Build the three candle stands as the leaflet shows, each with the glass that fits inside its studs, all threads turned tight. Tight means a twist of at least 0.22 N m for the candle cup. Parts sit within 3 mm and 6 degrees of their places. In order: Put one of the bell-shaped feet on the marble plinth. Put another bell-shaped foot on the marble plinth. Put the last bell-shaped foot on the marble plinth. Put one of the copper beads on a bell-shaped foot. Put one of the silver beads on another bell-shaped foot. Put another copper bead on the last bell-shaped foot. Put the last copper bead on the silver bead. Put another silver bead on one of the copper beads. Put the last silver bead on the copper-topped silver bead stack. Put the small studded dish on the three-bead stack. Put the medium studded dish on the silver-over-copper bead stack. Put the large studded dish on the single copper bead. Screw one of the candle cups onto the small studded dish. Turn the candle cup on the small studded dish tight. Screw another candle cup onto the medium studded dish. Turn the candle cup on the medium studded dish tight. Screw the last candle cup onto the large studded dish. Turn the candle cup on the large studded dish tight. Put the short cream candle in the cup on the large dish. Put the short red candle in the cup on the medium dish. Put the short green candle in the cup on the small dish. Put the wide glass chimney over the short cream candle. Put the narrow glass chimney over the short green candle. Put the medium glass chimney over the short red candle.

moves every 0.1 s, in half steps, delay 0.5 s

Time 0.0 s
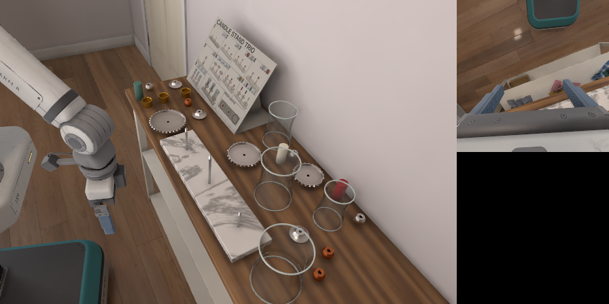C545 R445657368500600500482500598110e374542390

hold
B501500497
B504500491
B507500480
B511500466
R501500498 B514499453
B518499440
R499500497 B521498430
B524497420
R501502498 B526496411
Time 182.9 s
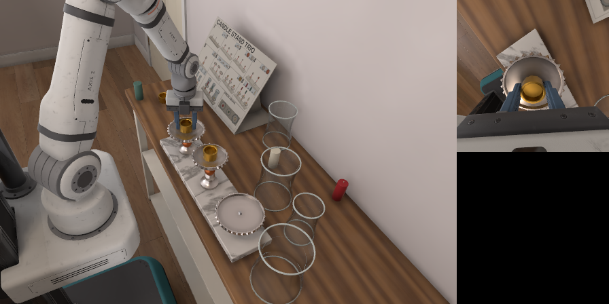C545 R477680467500600500600500495042e446548419

hold
R500498500500500500510
R500498500500500500509
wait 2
R500500500500498500500
R500500500500482500500
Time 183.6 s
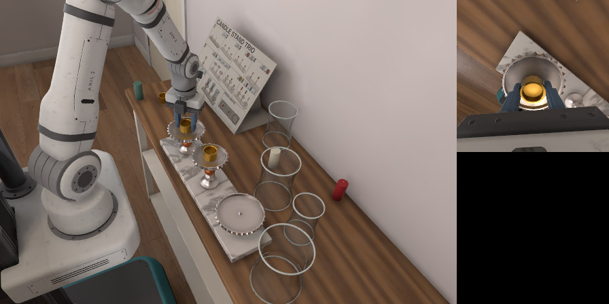C545 R477680467500600500595500469042e446548419

R500500500500460500500
R501500498500428500500
R501500498500402500500
R500500500500392500500
R498500499500388500500
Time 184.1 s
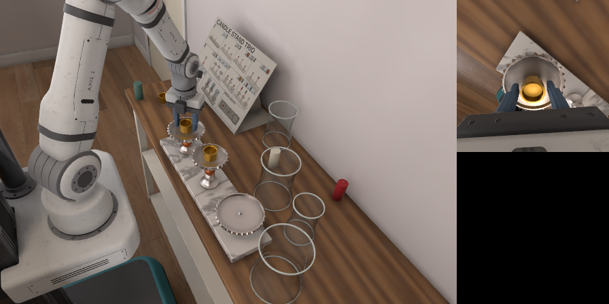C545 R477680467500600500596500471051e446547419

R498500499500388500500
R500498500500388500500
R500498500500388500500
R500500500500388500500
R500500500500388500500
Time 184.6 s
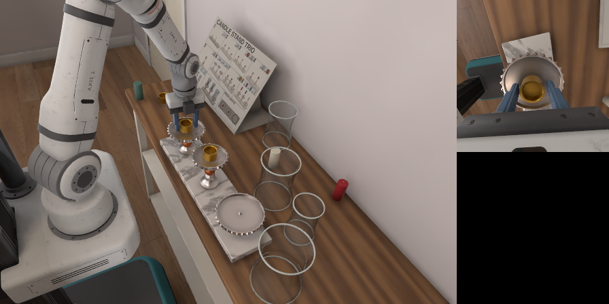C545 R477680467500600500588500548051e446547419

R500500500500388500500
R500500500500388500500
R500500500500388500500
R500500500498388499500
R500500500498388499500
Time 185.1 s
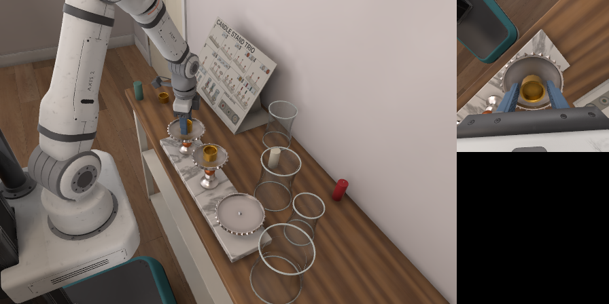C545 R477680467500600500503500600051e446547419

R500500500500390500500
R500500500500390500500
R500498500500388500500
R500498500500388500500
R500500500500388500500
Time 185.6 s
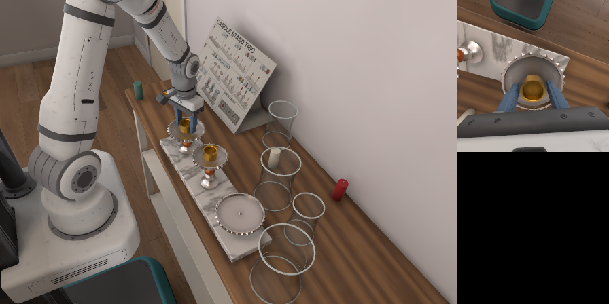C545 R477680467500600500415500553051e447548419

R500500500500388500500
R500500500500388500500
R500500500500388500500
R500500500500388500500
R500500500500388500500
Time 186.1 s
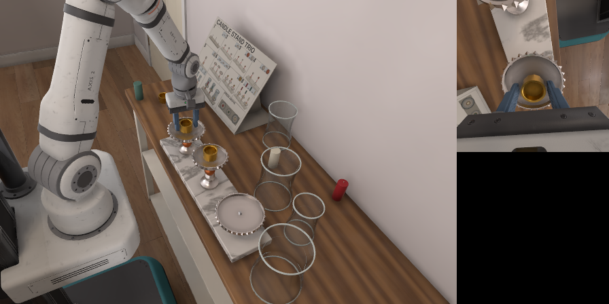C545 R477680467500600500411500454051e447548419

R500498500502388501500
R500498500502394501500
R501500498500416500500
R498500499500444500500
R498500499500472500500
